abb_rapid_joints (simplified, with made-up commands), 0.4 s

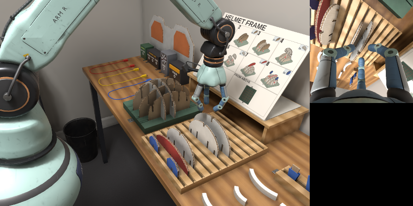R joints 5 33 94 1 46 -7, 519 -47 132, -1 1 -100, 100 1 -1, 38, tips 0 -27 147, 23 14 147, -24 14 147. Torso joints 291. Base. Camera 34 -594 587, 39 75 -53, 88 -47 -1
MoveAbsJ [5.2,32.9,94.3,1.4,46.4,-6.7], v10, fine, tool0;
g_MoveTo 38.0;
Set_thumb [0.0,-26.6,146.5];
Set_index [23.3,13.9,147.0];
Set_middle [-23.6,13.9,147.0];
Set_torso [291.3];
Set_base [0.0,0.0,0.0];

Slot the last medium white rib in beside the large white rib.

MoveAbsJ [7.8,35.6,92.0,1.4,45.7,-9.2], v100, fine, tool0;
g_MoveTo 37.9;
Set_thumb [0.0,-26.2,146.5];
Set_index [23.0,13.8,146.9];
Set_middle [-23.4,13.9,147.1];
Set_base [0.0,-0.1,0.0];
